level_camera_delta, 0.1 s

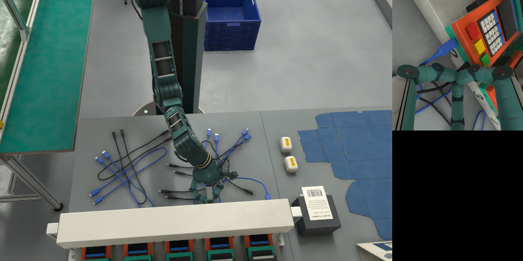R 84 1034 350, 7 78 -63, -82 -31 -48, 1, tips 0 -10 137, 5 3 134, -10 6 137. Base. Camera 1086, 4 85 52, 100 -4 0

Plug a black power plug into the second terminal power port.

R501501504500500500499t500509494i492496494m510494492 B500500500
